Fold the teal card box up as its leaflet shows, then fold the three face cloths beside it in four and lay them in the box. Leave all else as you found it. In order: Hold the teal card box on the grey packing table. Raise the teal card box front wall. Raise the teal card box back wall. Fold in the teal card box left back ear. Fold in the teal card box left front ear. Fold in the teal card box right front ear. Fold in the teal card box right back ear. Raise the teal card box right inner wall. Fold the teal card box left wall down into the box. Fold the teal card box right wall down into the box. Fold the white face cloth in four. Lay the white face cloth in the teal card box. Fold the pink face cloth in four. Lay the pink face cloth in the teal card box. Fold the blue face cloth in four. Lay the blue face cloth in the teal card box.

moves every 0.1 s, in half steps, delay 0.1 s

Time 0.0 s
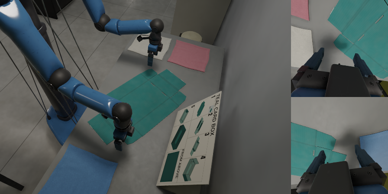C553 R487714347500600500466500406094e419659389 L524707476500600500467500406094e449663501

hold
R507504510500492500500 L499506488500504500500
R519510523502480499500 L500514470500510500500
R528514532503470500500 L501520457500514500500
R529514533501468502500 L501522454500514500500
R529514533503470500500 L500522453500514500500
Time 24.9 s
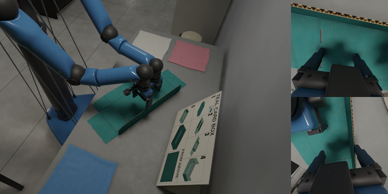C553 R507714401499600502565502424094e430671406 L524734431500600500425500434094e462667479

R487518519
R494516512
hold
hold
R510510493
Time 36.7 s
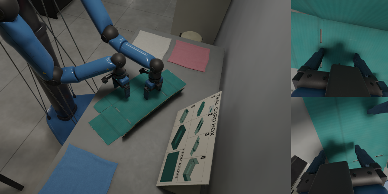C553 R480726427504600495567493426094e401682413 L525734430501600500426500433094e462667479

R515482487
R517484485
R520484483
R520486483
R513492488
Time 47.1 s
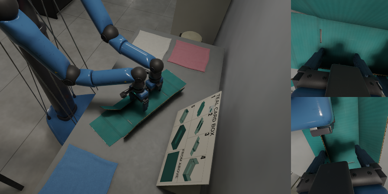C553 R504724404503600498569497428094e424675408 L525734430501600499426500433094e463667478

hold
R498500497
R489486505
R483480515
R481478521 L490550507
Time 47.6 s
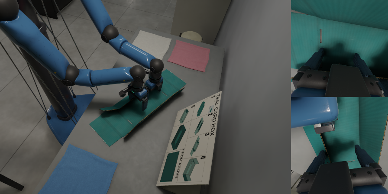C553 R502722405503600498569496428094e422675408 L525734430501600499426500433094e463667479

R476482525
R473486527
R471494524
R468498521
R458496511494500495500
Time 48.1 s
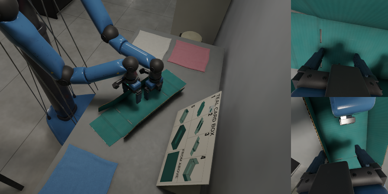C553 R494717412504600496569495428094e415678411 L525734430501600499426500433094e463667479

R447490499489500488500
R440488489491500491500
R439490485495500496500
R440492482497500500500
R440496482
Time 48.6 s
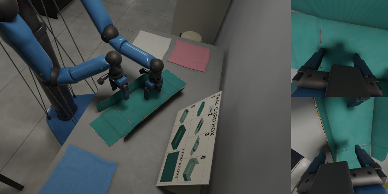C553 R478713413511599490568485429094e397683410 L525734430501600499426500433094e463667479

R440500489
R437502499
R436502504
R436504504
R438508506
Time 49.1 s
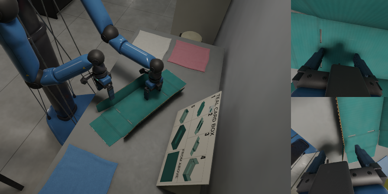C553 R458712411511599489568484429094e379683408 L525734430501600499426500433094e463667479

R439514508
R447526509
R456542507
R475556503
R493560500
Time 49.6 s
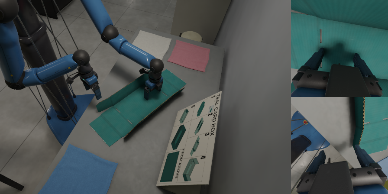C553 R441717414511599489568484429094e361680404 L525734430501600499426500433094e463667479

R502540499
hold
hold
hold
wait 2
R509500499
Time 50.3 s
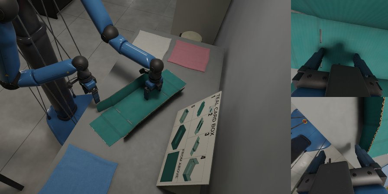C553 R439725414511599489568485429094e357679403 L525734430501600499426500433094e463667479

hold
R507502500
hold
hold
R506512498
R509520496
